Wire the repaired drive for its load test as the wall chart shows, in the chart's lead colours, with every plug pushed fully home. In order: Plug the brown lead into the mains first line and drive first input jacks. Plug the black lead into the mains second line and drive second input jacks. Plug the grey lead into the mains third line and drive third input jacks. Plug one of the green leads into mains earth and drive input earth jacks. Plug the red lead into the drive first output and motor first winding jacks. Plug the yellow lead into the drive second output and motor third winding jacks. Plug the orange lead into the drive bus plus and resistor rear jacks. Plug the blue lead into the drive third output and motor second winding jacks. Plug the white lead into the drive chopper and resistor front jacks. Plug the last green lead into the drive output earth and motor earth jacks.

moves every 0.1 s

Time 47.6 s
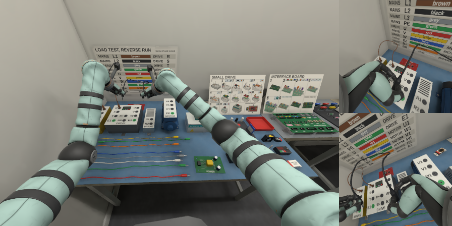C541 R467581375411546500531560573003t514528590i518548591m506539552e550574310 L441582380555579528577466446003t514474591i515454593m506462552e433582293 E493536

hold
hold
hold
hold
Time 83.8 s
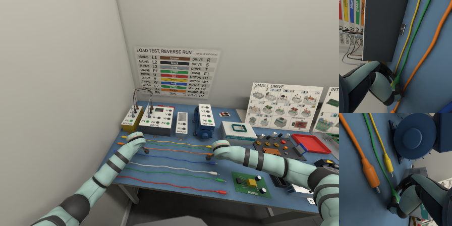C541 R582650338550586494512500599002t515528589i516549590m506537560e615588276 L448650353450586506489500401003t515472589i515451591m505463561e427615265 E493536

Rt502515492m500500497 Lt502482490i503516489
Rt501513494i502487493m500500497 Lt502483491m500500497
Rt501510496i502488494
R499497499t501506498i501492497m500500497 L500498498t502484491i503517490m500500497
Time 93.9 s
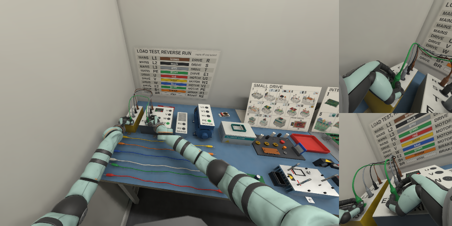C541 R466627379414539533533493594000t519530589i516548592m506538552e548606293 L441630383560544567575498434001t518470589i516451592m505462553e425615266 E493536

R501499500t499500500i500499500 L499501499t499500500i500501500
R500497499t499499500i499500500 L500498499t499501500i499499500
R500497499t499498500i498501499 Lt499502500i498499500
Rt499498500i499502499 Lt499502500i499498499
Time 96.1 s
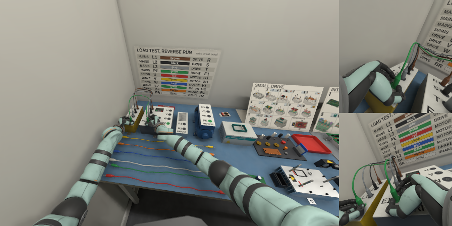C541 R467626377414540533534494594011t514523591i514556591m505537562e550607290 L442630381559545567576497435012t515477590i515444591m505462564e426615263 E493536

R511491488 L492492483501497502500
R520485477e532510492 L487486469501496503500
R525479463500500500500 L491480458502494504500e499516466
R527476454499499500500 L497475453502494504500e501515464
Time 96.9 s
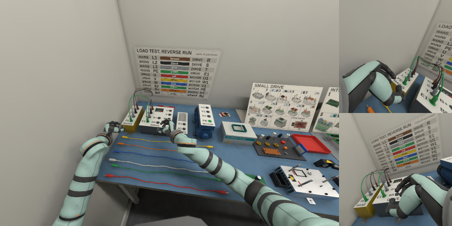C541 R490609349415541533534494594011t514523591i514556591m505537562e578616277 L440611352555546570578500438011t515477590i514444591m505463563e424625242 E493536

R523483479 L507478482499505497500
R516487485500500501500 L505485487499504498500
R508493492e510498498 L502492493
hold
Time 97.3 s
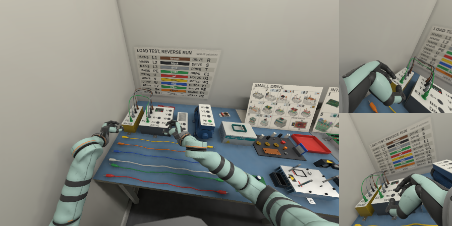C541 R496605344415540533534494594011t514523591i514556591m505537562e586615273 L442605347559545567576497435011t515477590i514444591m505463563e423625240 E493536

hold
hold
L501498499
hold
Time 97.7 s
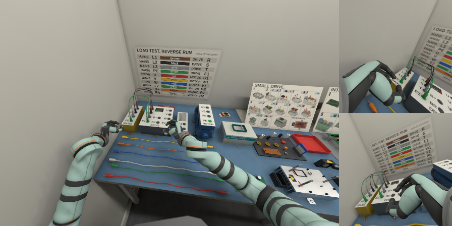C541 R496605344415540533534494594011t514523591i514556591m505537562e586615273 L442605347559545567576497435011t515477590i514444591m505463563e423625240 E493536

B496496500
B488487500
B479476500
B471467499
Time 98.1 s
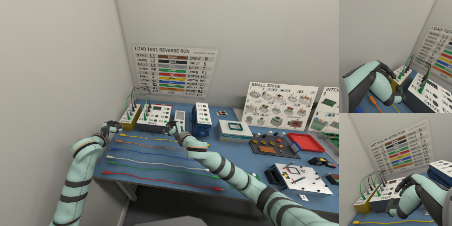C541 R497605343415541533534494594011t514523591i514556591m505537562e587615272 L443606346560545566575496434011t515477590i514444591m505463563e423625240 E493536

B466462499
B465462499
B470467499
B478476499
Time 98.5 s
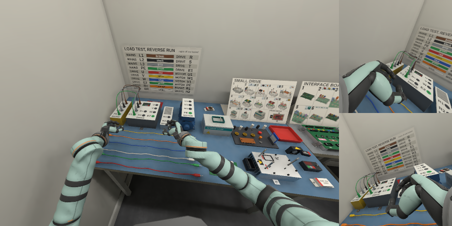C541 R495605344414539533534494594011t514523591i514556591m505537562e584615274 L441605348559545567576498435011t515477590i514444591m505463563e421625242 E493536

B488487500
hold
hold
hold
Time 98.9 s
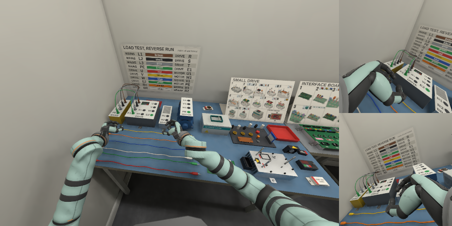C541 R496605344415540533534494594011t514523591i514556591m505537562e586615273 L442606347560545566576497435011t515477590i514444591m505463563e423624240 E493536

hold
hold
hold
hold
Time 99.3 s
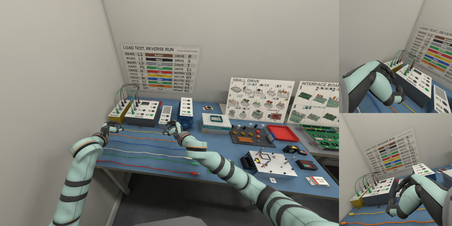C541 R496605344414540533534494594011t514523591i514556591m505537562e585615273 L442605347559545567576497435011t515477590i514444591m505463563e422625240 E493536

hold
hold
R501499498500500499500 L500498499499500500500
R504500493501502495500 L498498496494501502500
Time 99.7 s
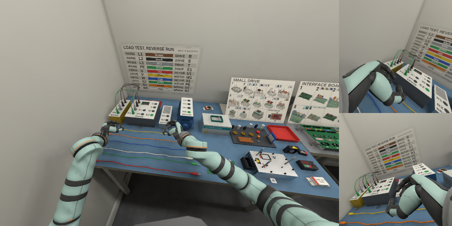C541 R496605343415542534534493594011t514523591i514556591m505537562e586615273 L442605347560547565575496434011t515477590i514444591m505463563e423625240 E493536

R508502488501504489500 L495498493488503504500
R511505483501505483500 L491499491483505507500
R513508479501506478500 L488499490479507509500
R515510476501507475500e493507492 L486500488478509511500
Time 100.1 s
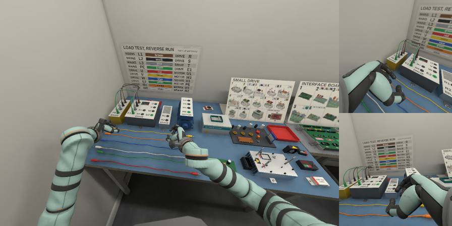C541 R502609336433562541538482591011t514523591i514556591m505537562e585617270 L437606343558568545571486431011t515477590i514444591m505463563e418621248 E493536

R516511475501507474500e491507491 L484502487479512513500
R518512474499506473500e490509489 L481504486483515515500
R519512475497504473500e490509488 L480506485488518516500
R517512478495502477500e491508488 L480508486495520515500
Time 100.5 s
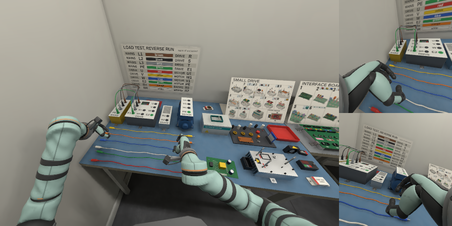C541 R511616325465583543535469588011t514523591i514556591m505537562e582621265 L429610336547587515556484419011t515477590i514444591m505463563e408614253 E493536

R516512481494501480500e493506489 L481510487501523513500
R515511484493500483500e494505490 L481511488505524512500
R514509486493499485500e495504491 L482512489508523512500
R514509487492499485500e493505491 L483512490508521515500
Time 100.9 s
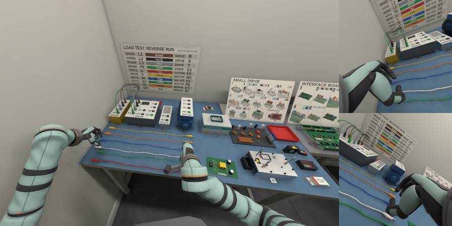C541 R518621319487593534526470592011t514523591i514556591m505537562e580623260 L420616331533594508526500403011t515477590i514444591m505463563e401614244 E493536

R515509488491499484500e491505490 L483512490506519518500
R515509488490499483500e489505490 L483513491505517520500
R515509488490499483500e488505490 L484513491504514523500
R515508490490498483500 L485513492502509525500
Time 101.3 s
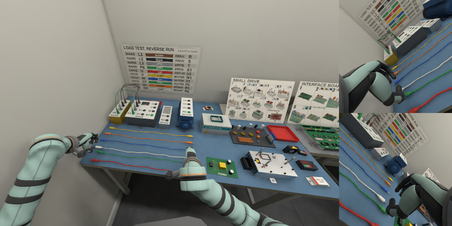C541 R525626314511597520518478596011t514523591i514556591m505537562e576625256 L411622327503599510500510401011t515477590i514444591m505463563e398613236 E493536

R515507491490498482500 L487513493501505527500
R514508491490499482500 L488514494501503528500
R513511491490499482500 L489517494500502527500
R512517491489500483500 L490522493498502524500
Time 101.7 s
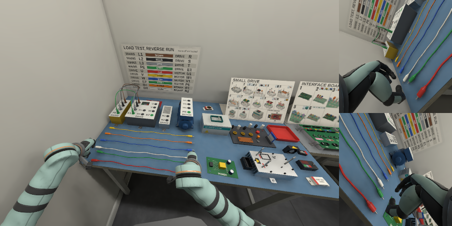C541 R532631309537593505511490599011t514523591i514556591m505537562e570628251 L404630325464593511491509401011t515477590i514444591m505463563e397614231 E493536

R510522491489501485500 L492526493496502519500
R507523493492502489500 L494525494495502512500
R503519495495502494500 L497520496495502506500
R502510497497501498500 L500510497
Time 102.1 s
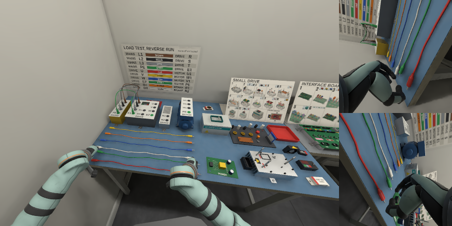C541 R535640306550586494513500599011t514523591i514556591m505537562e567628248 L401640323450586506488500401011t515477590i514444591m505463563e397614229 E493536

hold
hold
R500499499
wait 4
R501499500
L501498500
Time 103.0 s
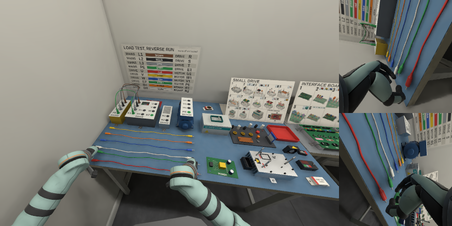C541 R535640307550586493513500599011t514523591i514556591m505537562e567628247 L401640323450586506488500401011t515477590i514444591m505463563e397614229 E493536

R501499500
Re503499504
hold
hold
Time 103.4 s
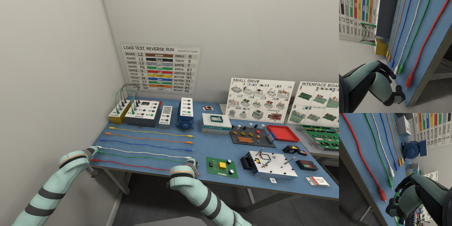C541 R535641307550586493513500599011t514523591i514556591m505537562e568628248 L401640323450586506488500401011t515477590i514444591m505463563e397614229 E493536

R502507499 L501506499500498500500
R503515499500499500500 L502514498500496500500
R503517499e509500498 L503517499500497500500
R502516499 L502516499500498500500
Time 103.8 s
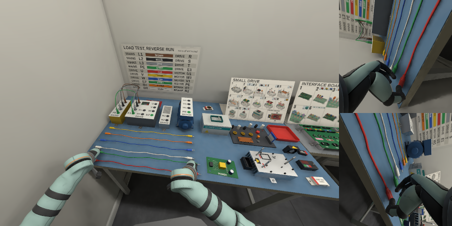C541 R536647306550586494512500599011t514523591i514556591m505537562e571628248 L402647323450586504492500400011t515477590i514444591m505463563e399616228 E493536

R501512499 L501511499
R500506499 L501506499
R500502499 L501502499
hold
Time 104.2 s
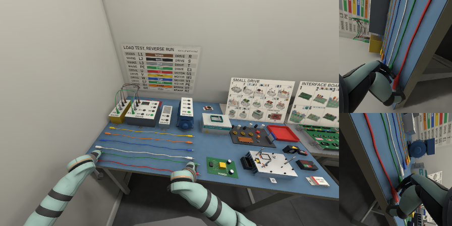C541 R536650307550586494512500599011t514523590i514556591m505537562e573628248 L402650323450586504492500400011t515477590i514444591m505463563e400617228 E493536

hold
Rt501505500i501495500 Lt500495500i500505500
hold
hold
Rt500502500i500496500 Li500505500
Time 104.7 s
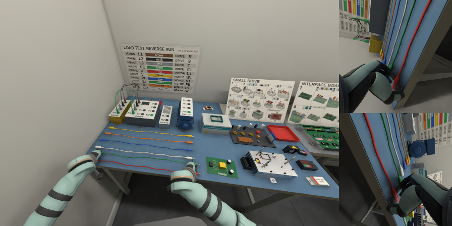C541 R536650307550586494512500599005t515527590i515552591m505537562e573628248 L402650323450586504492500400005t515473590i515448591m505463562e400617228 E493536

R501500499i500496500 Li501505500
Rt500501500 Lt500499500
Rt500500499i500497499 Lt500497497i501505497m500500499
Rt501508495i502491495m500500498 Lt501489494i502511493m500500497
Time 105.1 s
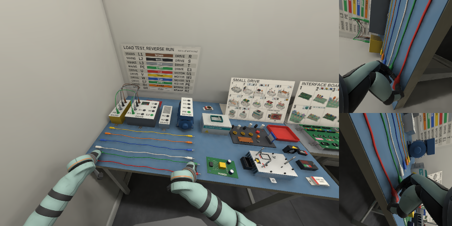C541 R536650307550586494512500599004t514528590i515551591m505537562e573628248 L402650323450586504492500400003t514473590i515451592m505463562e400617228 E493536

Rt502514492i503486491m500500497 Lt502483490i503515489
Rt502516491i503485491 Lt502488494i503511493m500500497
Rt502516492i503484491m500500497 Lt502490496i502509496m500500497
Rm500500497 Lt501493498i501508497
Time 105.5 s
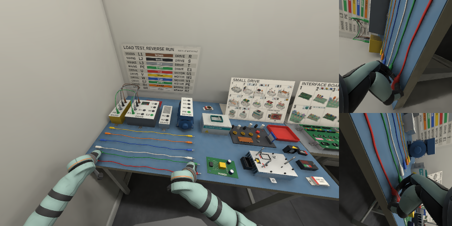C541 R536650307550586494512500599001t514530589i516549590m505537559e573628248 L402650322450586504492500400001t515471589i515451591m505463559e400617228 E493536

R500499499 Lm500500497
R500497499i503484490m500500497 L501496500
R500492499 L501491499
R500485500t502512494i502487492m500500498 L502484499t501493496m500500498
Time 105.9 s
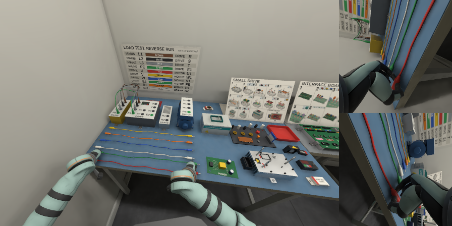C541 R535648306550586494512500599001t514529589i516549591m505537556e572628248 L402648322450586504492500400002t515472590i515451592m505463556e400617228 E493536

R499480500t502508497i502491496m500500498 L503480499
R497478499t502506498i501493497m500500498 L503478499
R498483499i500493496m500500498 L503482499m500499498
R500491499t501507497i499492495m500501498 L502491499
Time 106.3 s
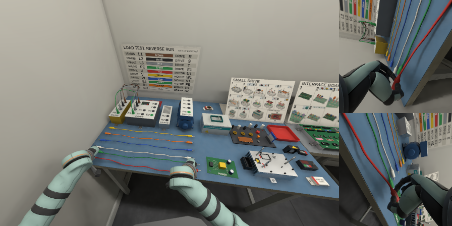C541 R534641307550586494512500599001t515529590i517549592m505537554e567629247 L403640322450587504492500400002t515472590i515452592m505463554e401617230 E493536

Rt501507497
hold
Ri501493496
hold
hold
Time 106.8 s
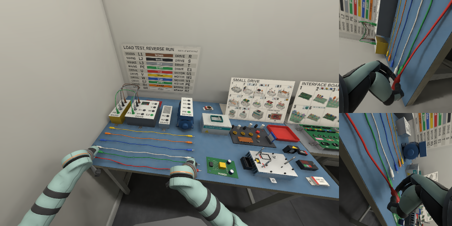C541 R534640307550586494512500599002t515529590i515549591m505538552e566629246 L403640322450586504492500400003t515472590i515452592m505462553e401617230 E493536

R497484502503500502500 L507483501502498499500
R493469505506500506500e488499508 L515468504504497496500
R494461512508502511500e487498513 L523461510505495491500
R496458519510504515500i502492495 L528460516506493487500
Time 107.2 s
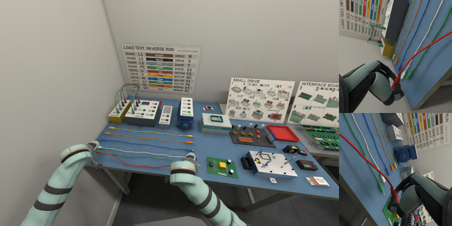C541 R532629310542591500513494599002t515529590i515549591m505538552e562628250 L409629325456590506497505400003t515472590i515452592m505462553e406619236 E493536

R498460525512505518500 L532462520507492484500e529505536
R500464528513506520500t502510496i502490494 L534466522507492482500
R502468529513507521500t502511494i502488492 L534471523507491481500
R504471529513507521500t502513493i502487491e508493523 L533475524507491480500
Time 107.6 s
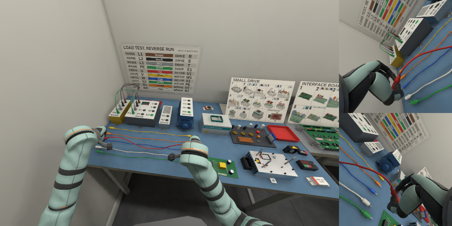C541 R530614322514598515526482595002t515529590i515549591m505538552e558626258 L424615335481597512513514402003t515472590i515452592m505462553e420620251 E493536

R504474530512507521500t502515492i503486490e512492522 L532477524507491480500t501491496i502510494e522493527
R504476532511507522500t502516491i503484489e511492520 L532478525506491479500t501489495i502511492e511489526
R504478534509507523500i503484489e515491522 L532479528505492478500t502487494i503513491e503485527
R504479536507507524500t502517491i503483489e525487528 L532480531505492478500t502485493i503514490e499483527
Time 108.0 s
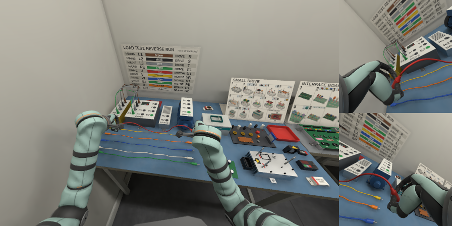C541 R531604336487595528541479589001t515529589i516548591m505538552e562622268 L437607346507598518529516406002t515472590i518452591m505462553e426615263 E493536

R503481538505506524500e525484528 L532480534504491477500t503484492i500515489e500480528
R504482540503505525500e515486523 L532481536502491476500t503484491i502516488e503478528
R503483541501504525500e505487520 L531481537501492476500i504516489e503475528
R502485541499503525500e501487519 L530482539500492476500e507475527
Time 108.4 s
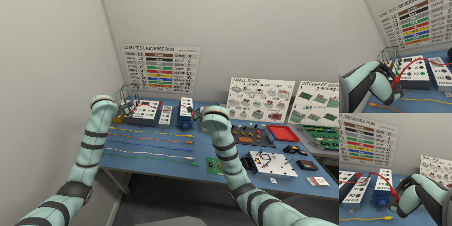C541 R531595356452580536555496583001t515529589i516548591m505538552e568616279 L454598364541588525547503412001t515471589i516452591m505462553e428606276 E493536

R502488541497503525500e499486520 L529483540500492476500e507473526
R502490541496502525500 L528484540499493476500e508472525
R501492537496501522500 L524486536499494479500e506472522
R501494532496501518500 L519488531499495482500e506474518
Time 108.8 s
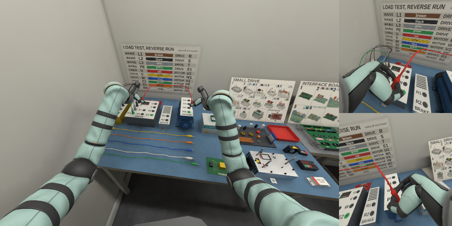C541 R530590373427560533554521581001t515529589i516548591m505538552e567609287 L468591381565570529554483418001t515471589i515452591m505462553e431593287 E493536

R500496524497500514500 L514491524499496486500e504478514
R500498516498500510500 L509493516500497490500e500482510
R500498507499500505500 L503496507
Rt502513494i503486491 L500498501t502486493i503515490
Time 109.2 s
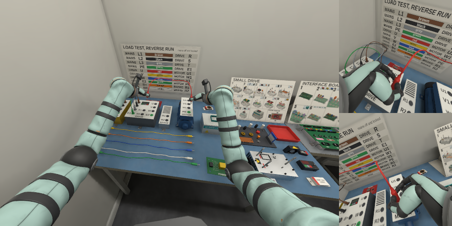C541 R530589382418549531550533580001t515529589i516548591m505538552e566606291 L473588389574560531554474420001t515471589i515452591m505462553e432586291 E493536

R499499498t502508497i502490494 Lt502490496i503511493m500500499
Rt501507498i501491495 Lt501494498i501508495
hold
hold
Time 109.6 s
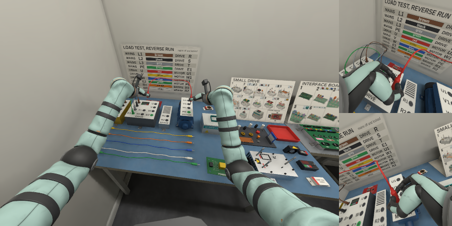C541 R530589382419549531550533580002t515528590i515548591m505538552e566606291 L473588390574560531554474420002t515472590i515452591m505462552e432586291 E493536

R499499499 L498498498
L498498498500500499500
R499498498
L499499498500500500500
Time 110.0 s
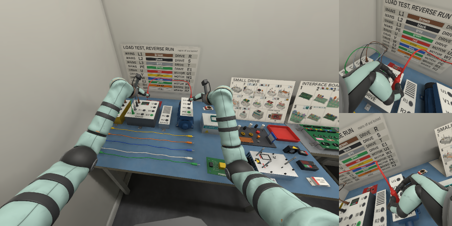C541 R530589382419549531550533580002t515528591i515548591m505538552e566606291 L472588389575559531554473420002t515472590i515452591m505462552e432586291 E493536

hold
hold
B504499500
B514496500
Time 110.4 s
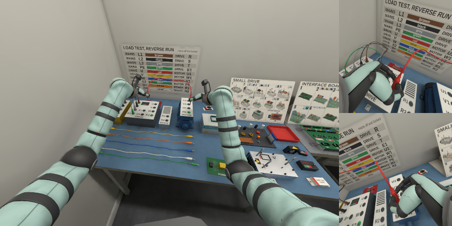C541 R530588382419549531550532580002t515528591i515548591m505538552e566606292 L472588390574559531554474420002t515472590i515452591m505462552e432586291 E493536

B528492500
B539489500
B545487500
B545488500
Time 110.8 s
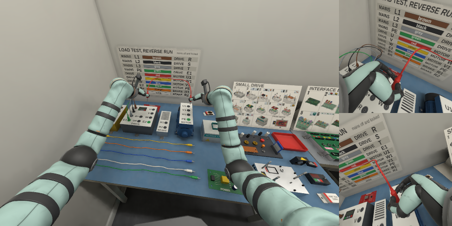C541 R530590382419549531550533580002t515528591i515548591m505538552e565606288 L472589390574559531554473420002t515472590i515452591m505462552e432586288 E493536

B537490500
B525493500
B511497500
hold
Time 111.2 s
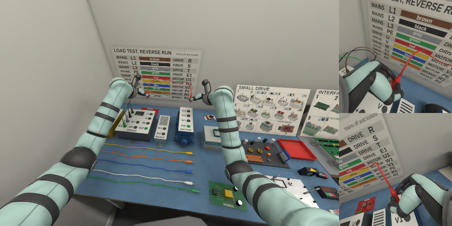C542 R530589380419549531550533580002t515528591i515548591m505538552e566606289 L472589388574560531554474420002t515472590i515452591m505462552e431587288 E493536

hold
hold
hold
hold
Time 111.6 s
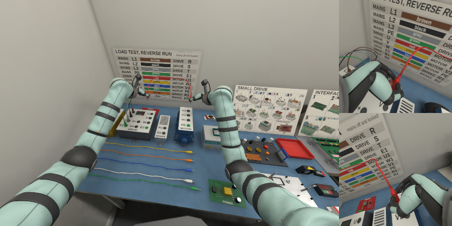C541 R530589382419549531550532580002t515528591i515548591m505538552e566606292 L472588390574559531554474420002t515472590i515452591m505462552e432586292 E493536

hold
hold
hold
hold
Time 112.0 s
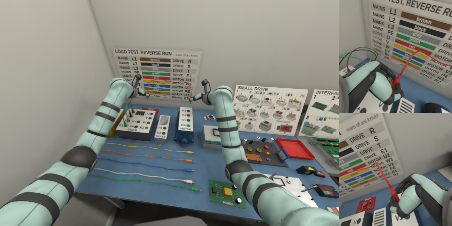C541 R530589382419549531550532580002t515528591i515548591m505538552e566606291 L472588389574559531554474420002t515472590i515452591m505462552e432586291 E493536

hold
hold
hold
hold
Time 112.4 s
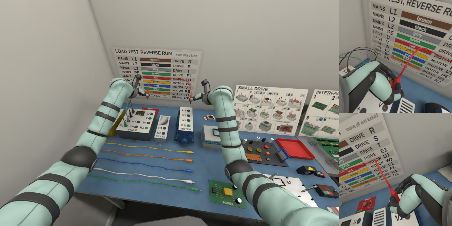C541 R530589382419549531550533580002t515528591i515548591m505538552e566606291 L472588389574559531554474420002t515472590i515452591m505462552e432586291 E493536

hold
hold
hold
hold
